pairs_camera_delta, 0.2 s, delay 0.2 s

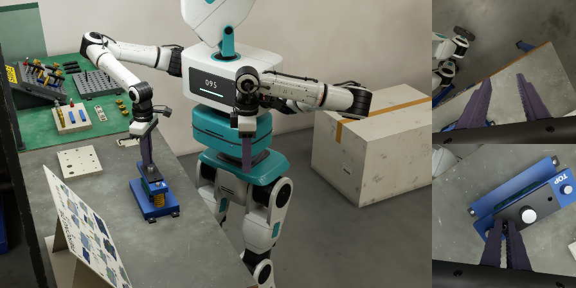R -234 59 1912, 2 86 50, -31 48 -82, 8. L 87 55 1597, 2 86 50, -2 50 -86, 44. Base. Camera 1994, -2 -86 -51

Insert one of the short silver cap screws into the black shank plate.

R: position x=-2 y=+1 z=+2 rotation rx=+1.3 ry=+46.2 rz=+27.4 grip=-8 | L: position x=+0 y=+0 z=+0 rotation rx=+0.0 ry=+0.0 rz=+0.1 | base forward=+0 left=+0 turn_left=+0.0
